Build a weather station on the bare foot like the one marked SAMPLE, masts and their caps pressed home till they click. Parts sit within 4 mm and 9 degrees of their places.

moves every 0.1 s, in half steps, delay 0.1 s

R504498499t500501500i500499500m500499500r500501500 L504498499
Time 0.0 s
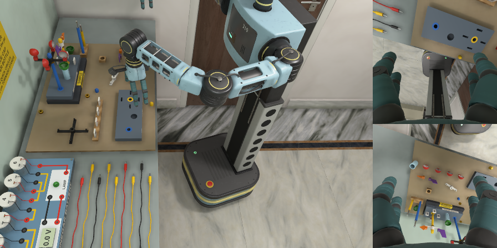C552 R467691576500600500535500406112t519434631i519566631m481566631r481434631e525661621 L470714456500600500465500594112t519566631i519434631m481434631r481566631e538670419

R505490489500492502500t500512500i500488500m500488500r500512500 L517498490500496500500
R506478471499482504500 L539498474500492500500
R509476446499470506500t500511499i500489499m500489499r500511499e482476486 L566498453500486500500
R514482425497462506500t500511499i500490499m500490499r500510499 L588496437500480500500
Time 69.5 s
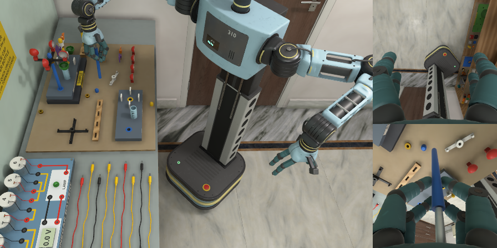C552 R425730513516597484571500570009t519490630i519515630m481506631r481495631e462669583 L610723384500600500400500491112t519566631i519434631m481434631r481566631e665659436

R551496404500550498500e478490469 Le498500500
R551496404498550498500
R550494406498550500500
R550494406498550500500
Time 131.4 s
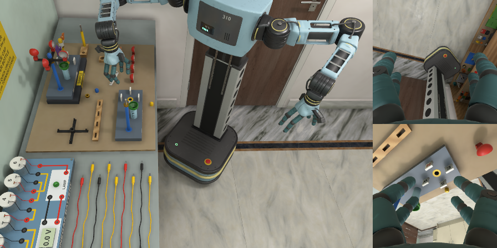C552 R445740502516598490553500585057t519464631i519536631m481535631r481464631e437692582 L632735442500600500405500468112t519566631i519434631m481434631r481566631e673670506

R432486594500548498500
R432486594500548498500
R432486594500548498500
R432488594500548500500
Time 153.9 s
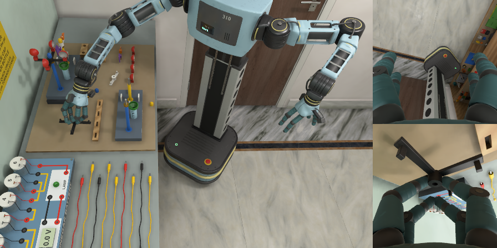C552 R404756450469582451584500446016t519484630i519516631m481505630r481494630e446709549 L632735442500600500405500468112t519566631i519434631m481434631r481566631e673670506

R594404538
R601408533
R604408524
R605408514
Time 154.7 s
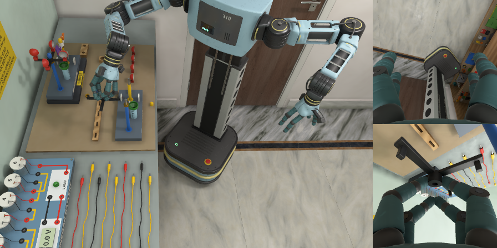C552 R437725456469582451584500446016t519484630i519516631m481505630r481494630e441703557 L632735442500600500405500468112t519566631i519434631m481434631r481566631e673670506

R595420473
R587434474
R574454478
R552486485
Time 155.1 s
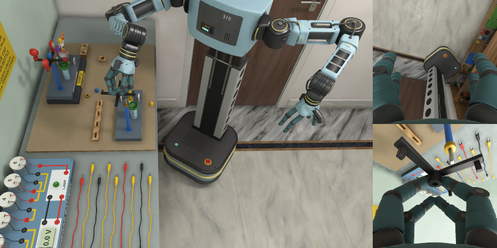C552 R453713451469582451584500446016t519484630i519516631m481505630r481494630e444700545 L632735442500600500405500468112t519566631i519434631m481434631r481566631e673670506

R529510492
R510518499
hold
hold
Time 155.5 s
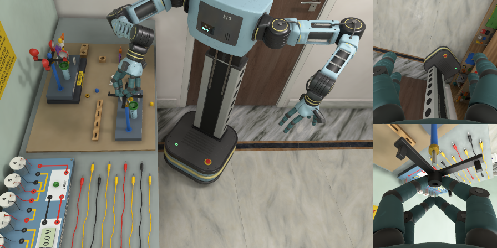C552 R458713450469582451584500446016t519484630i519516631m481505630r481494630e446699540 L632735442500600500405500468112t519566631i519434631m481434631r481566631e673670506

R501500504
hold
hold
R501512504504492499500
R501524504506486501500
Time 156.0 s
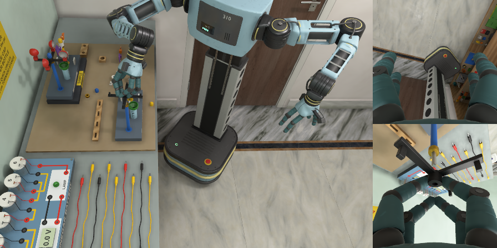C552 R458714450469582451585500447016t519484630i519516631m481505630r481494630e446700540 L632735442500600500405500468112t519566631i519434631m481434631r481566631e673670506

R499526504506486501500
R498518502
R498510502
R500508502
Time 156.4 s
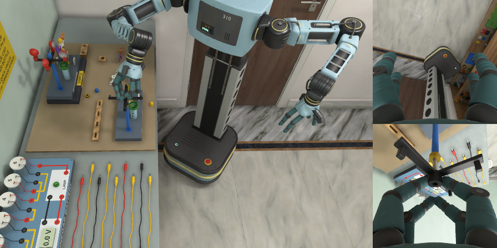C552 R458718450472583452588502452016t519484630i519516631m481505630r481494630e446701541 L632735442500600500405500468112t519566631i519434631m481434631r481566631e673670506

hold
hold
hold
hold
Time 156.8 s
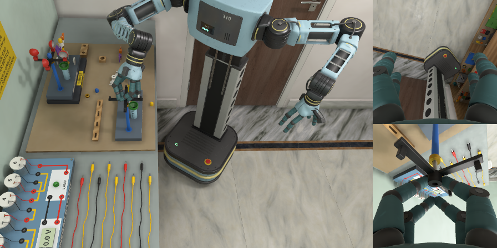C552 R458719450472583452588502453016t519484630i519516631m481505630r481494630e446701542 L632735442500600500405500468112t519566631i519434631m481434631r481566631e673670506

R499514504
R499530504
R499538504
R501534504
R501522504
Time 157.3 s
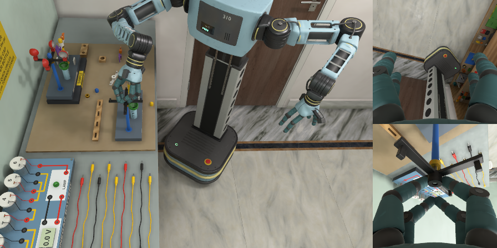C552 R458722450472583452588502453016t519484630i519516631m481505630r481494630e446703543 L632735442500600500405500468112t519566631i519434631m481434631r481566631e673670506

hold
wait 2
Rt500507498i500488496m500490495r500511495
Rt500502500i500496499m500496499r500504499
Rt500499500i500501500m500501500r500499500
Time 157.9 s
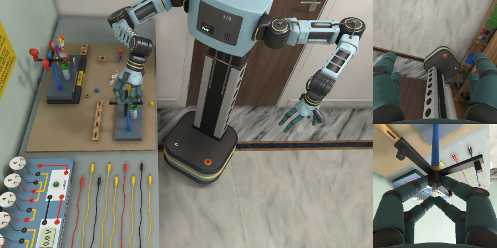C552 R458725450472583452588502453016t518484630i519516631m481505630r481494630e446704543 L632735442500600500405500468112t519566631i519434631m481434631r481566631e673670506

Rt500497500i500503500m500503500r500497500
R498500502t500495500i500505500m500505500r500495500
Rt500487500i500512500m500517500r500483500
Rt500491500i500512500m500517500r500483500
R500498502t500497500i500505500r500487500
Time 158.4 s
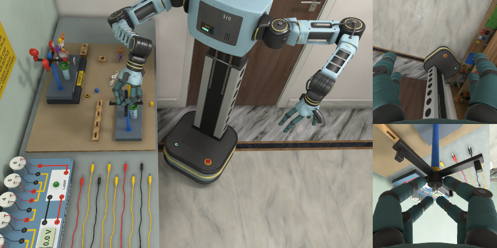C552 R458725450472583452588502453029t518477631i519522631m481512631r481487631e446704543 L632735442500600500405500468112t519566631i519434631m481434631r481566631e673670506

Ri500499500
Rm500503500
hold
hold
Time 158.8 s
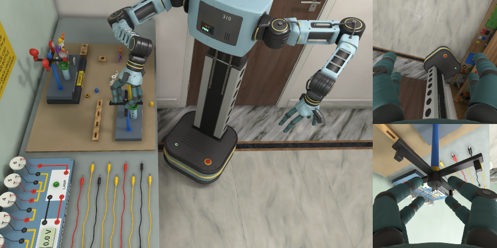C552 R458725450472583452588502453036t518474631i519526631m481525631r481474631e446704543 L632735442500600500405500468112t519566631i519434631m481434631r481566631e673670506

R499496504
R499484504e496488499
R499468504
R497454505
R493450511
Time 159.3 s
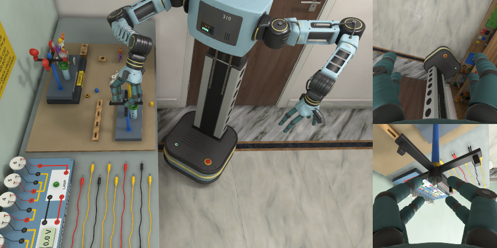C552 R458722450472583452588502453036t518474631i519526631m481526631r481474631e446703543 L632735442500600500405500468112t519566631i519434631m481434631r481566631e673670506

R475466536
R456490561
R438520581504492497500
R430540592507482495500
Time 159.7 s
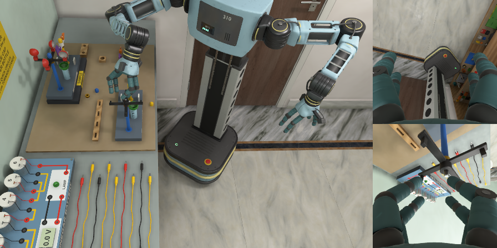C552 R454718456472583452588502453036t518474631i519526631m481526631r481474631e444700547 L632735442499600500405500468112t519566631i519434631m481434631r481566631e673670506

R428552595511474494500
R428554593515468494500
R430556590517464494500
R430556590517462494500
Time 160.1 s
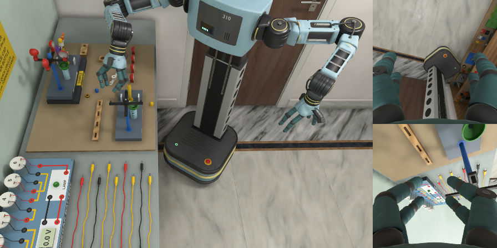C552 R442726471483587454594502467036t518474631i519526631m481526631r481474631e439700566 L632735442500600500405500468112t519566631i519434631m481434631r481566631e673670506

R430556592518462496500
R432556592516462496500
R434558592518462498500
R434560592518462498500
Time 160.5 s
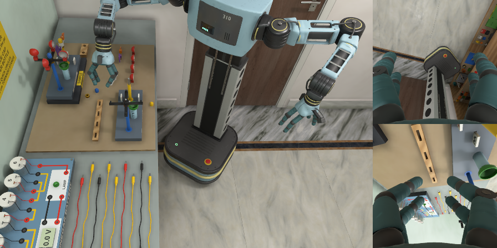C552 R431736486495592460599501489036t518474631i519526631m481526631r481474631e438696582 L632735442500600500405500468112t519566631i519434631m481434631r481566631e673670506

R437568587518462500500
R442578581518462502500
R453586567516464502500
R465590553517468504500
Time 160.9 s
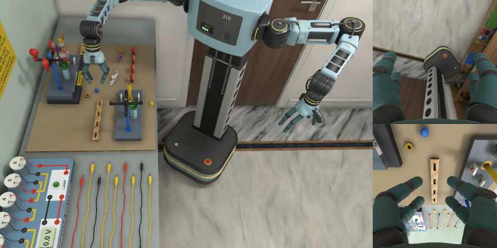C552 R421748500503595469599500511036t518474631i519526631m481526631r481474631e439692590 L632735442500600500405500468112t519566631i519434631m481434631r481566631e673670506

R477586537513472504500
R487578524511476505500
R496562515508480503500
R499548508506486501500
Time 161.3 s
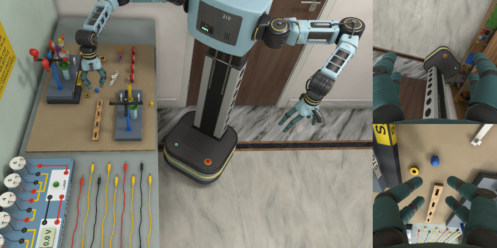C552 R416762506506597477596500527036t518474631i519526631m481526631r481474631e440695590 L632735442500600500405500468112t519566631i519434631m481434631r481566631e673670506

R501530504504490501500
R500514502502496502500
hold
hold
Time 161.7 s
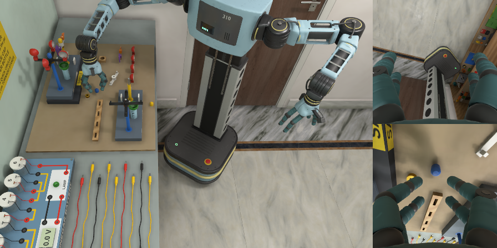C552 R416768507507598480595500533036t518474631i519526631m481526631r481474631e440698588 L632735442500600500405500468112t519566631i519434631m481434631r481566631e673670506

hold
hold
hold
R502498502
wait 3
R502518502t500502500i500496500m500497500r500503500
R504536501t500505499i500491498m500491498r500509498
R504546501t500502500i500497500m500497500r500504500
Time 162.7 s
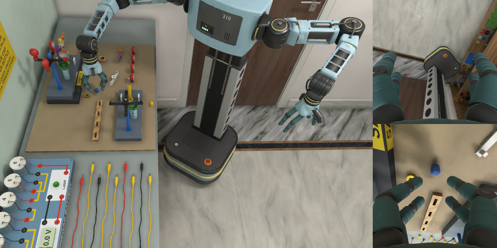C552 R416768507507598480595500532034t518475631i519525631m481525631r481475631e440698588 L632735442500600500405500468112t519566631i519434631m481434631r481566631e673670506

R502540502i500501500m500501500r500499500
R503526504t500498501m500504501
hold
hold
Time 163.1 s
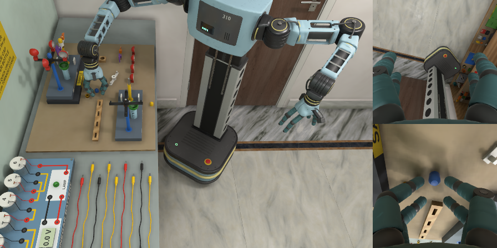C552 R417775507507598480595500532030t518477631i519523631m481523630r481477631e440701586 L632735442500600500405500468112t519566631i519434631m481434631r481566631e673670506

hold
hold
Rt500505500i500496500m500496500r500504500
hold
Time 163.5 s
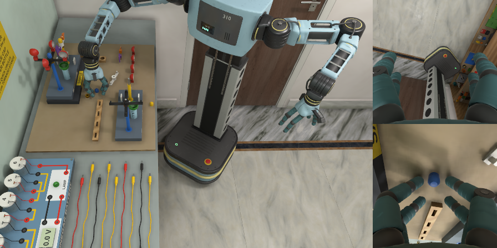C552 R417775507506598480595500532031t518476631i519523631m481524631r481476631e440701586 L632735442500600500405500468112t519566631i519434631m481434631r481566631e673670506

Rt500505500m500496500
Rt500505500i500496500m500496500r500504500
Rt500505500i500496500m500496500r500504500
Rt500505500m500496501
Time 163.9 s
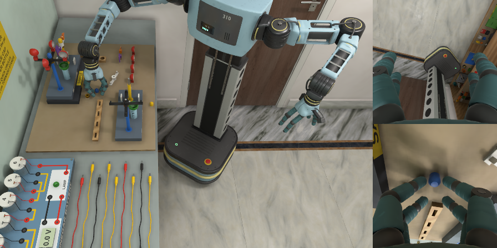C552 R417775507506598480595501532021t518481631i519518631m481519631r481481631e440701586 L632735442500600500405500468112t519566631i519434631m481434631r481566631e673670506

Rt500506500i500496501m500496501r500504501
Rt500506500i500496501m500495500r500504501
Rt500501499i500501500m500494499r500504500
Rm500494500r500505500
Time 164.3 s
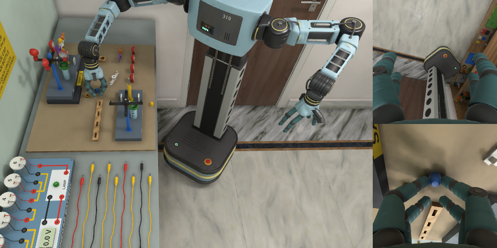C552 R417775507506598480595501532015t518485632i519516632m481514631r481486631e440701586 L632735442500600500405500468112t519566631i519434631m481434631r481566631e673670506

Rm500495500r500506500
Ri500501500m500495500
Rt500499501m500494500r500505500
Rm500499499r500501499
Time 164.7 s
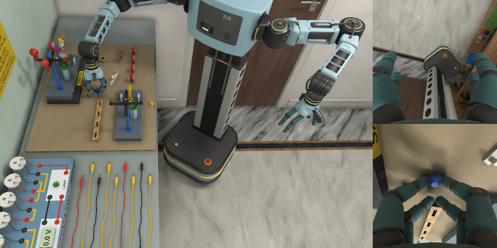C552 R417775507506598480595500532016t518484631i519516631m481508631r481491631e440701586 L632735442500600500405500468112t519566631i519434631m481434631r481566631e673670506

Rt500503499i500495498m500495497r500505497
Rt500506498i500490497m500491495r500510495
Rt500508496i500487495m500489494r500512494
R500496502t500507497i500489496
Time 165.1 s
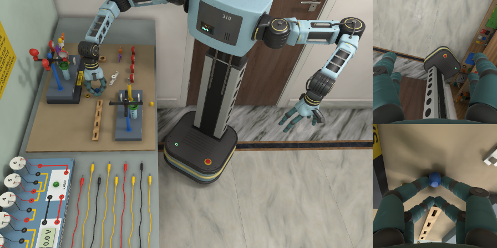C552 R417775507506598480595500532014t518485631i519515630m481506630r481494630e440701586 L632735442500600500405500468112t519566631i519434631m481434631r481566631e673670506

R502492500t500507497i500489496m500489495
R502478498
R507464493
R519442477
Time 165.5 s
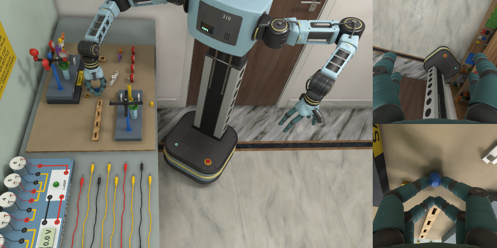C552 R417773507507598480595500532013t518486630i519515630m481505630r481494630e440701587 L632735442500600500405500468112t519566631i519434631m481434631r481566631e673670506

R533426459
R546414441
R555410428
R560410423e492502441
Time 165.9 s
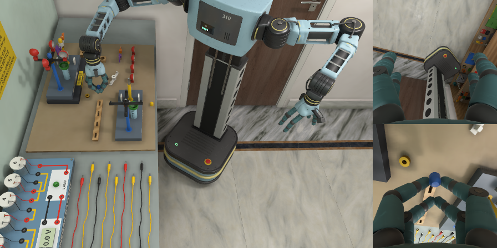C552 R423761499506598480595500532013t518486630i519515630m481505630r481494630e440700585 L632735442500600500405500468112t519566631i519434631m481434631r481566631e673670506

R564412421
R564412419
R565412418
R565412418
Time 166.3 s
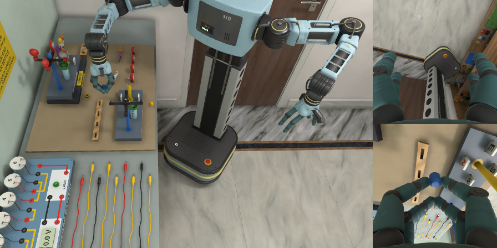C552 R433747486506598480595500532013t518486630i519515630m481505630r481494630e438700574 L632735442500600500405500468112t519566631i519434631m481434631r481566631e673670506

R565412418
R564414419
R564412419
R564412419
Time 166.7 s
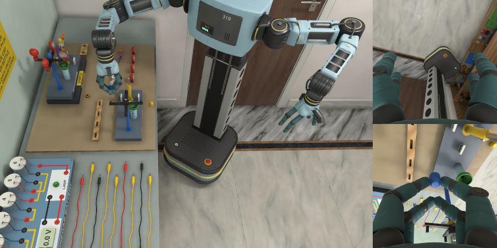C552 R444732472507598481595500532013t518486630i519515630m481505630r481494630e440699558 L632735442500600500405500468112t519566631i519434631m481434631r481566631e673670506

R564414421
R562418425
R559424429
R552438436
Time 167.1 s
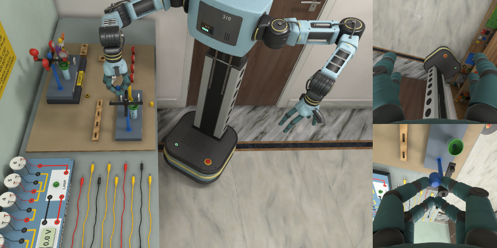C552 R454718458507598481595500532013t518486630i519515630m481505630r481494630e444694541 L632735442500600500405500468112t519566631i519434631m481434631r481566631e673670506

R545458445
R531488461
R515512480
R505518495
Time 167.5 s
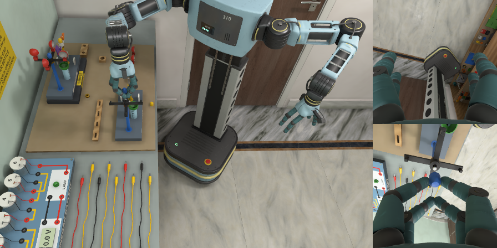C552 R461712449507598481595500532013t518486630i519515630m481505630r481494630e450688530 L632735442500600500405500468112t519566631i519434631m481434631r481566631e673670506

hold
hold
hold
hold
hold
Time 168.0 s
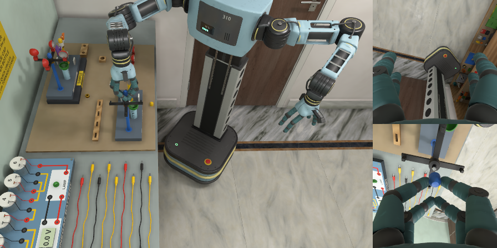C552 R462714448507598480595500532013t518486630i519515630m481505630r481494630e451689530 L632735442500600500405500468112t519566631i519434631m481434631r481566631e673670506

hold
R497500505
hold
hold
hold
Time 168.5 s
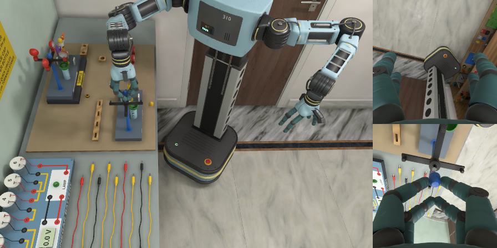C552 R461714448507598480595500532013t518486630i519515630m481505630r481494630e451690530 L632735442500600500405500468112t519566631i519434631m481434631r481566631e673670506

R499512504500500498500
R499524504499500496500
R497530505
R497526505499500496500
R498520502
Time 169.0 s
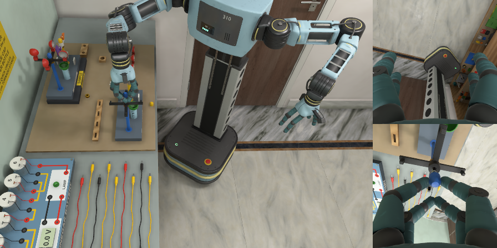C552 R461717448508598480595499532013t518486630i519515630m481505630r481494630e450691530 L632735442500600500405500468112t519566631i519434631m481434631r481566631e673670506

R501514504t500506498i500488495
R501510504
R499508504
hold
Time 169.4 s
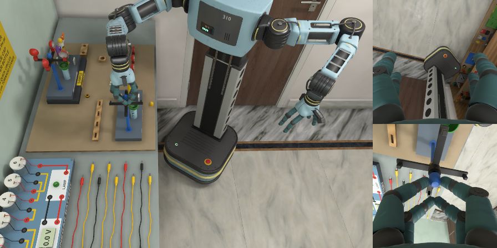C552 R461720448509598480595498532013t518486630i519515630m481505630r481494630e450693531 L632735442500600500405500468112t519566631i519434631m481434631r481566631e673670506

R498502502
hold
hold
hold
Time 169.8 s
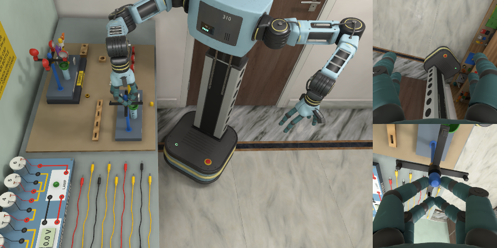C552 R461721448509598480595498532012t518486630i519514630m481505630r481494630e450693531 L632735442500600500405500468112t519566631i519434631m481434631r481566631e673670506

R501506504
R499510504
R499510504
hold
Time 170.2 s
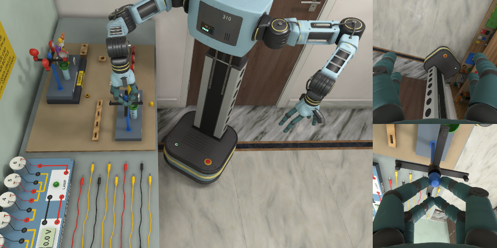C552 R461722448509598480595498532012t518486630i519514630m481505630r481494630e450693531 L632735442500600500405500468112t519566631i519434631m481434631r481566631e673670506

hold
hold
Rt500503499i500494498m500495498r500506498
Rt501500500i500500501m500501500r500501500
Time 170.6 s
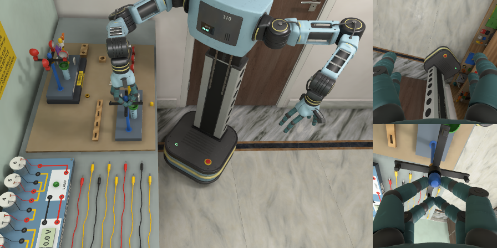C552 R461722448509598480595498532012t518486630i519514630m481505630r481494630e450694532 L632735442500600500405500468112t519566631i519434631m481434631r481566631e673670506

Rt500498500i500502500m500502500r500498500
Rt500496500i500504500m500504500r500496500
Rt500494500i500506500m500511500r500489500
Rt500494500i500506500m500512500r500489500
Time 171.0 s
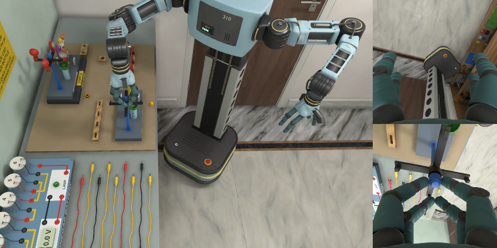C552 R461722448509598480595498532017t518483630i519517630m481508630r481492630e450694532 L632735442500600500405500468112t519566631i519434631m481434631r481566631e673670506

R500498502t500499501i500502501r500491501
Rm500505501
Rt500501501
Rr500498500
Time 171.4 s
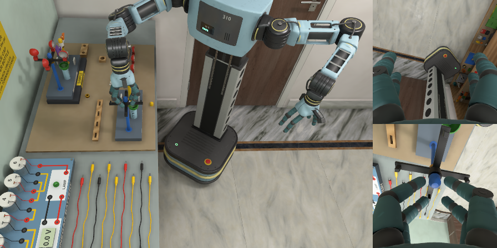C552 R461722448509598480595498532025t518479631i519521631m481519631r481481631e450694532 L632735442500600500405500468112t519566631i519434631m481434631r481566631e673670506

R501492504m500501500
R501480504505500503500
R501470504507500507500
R500468502509500507500
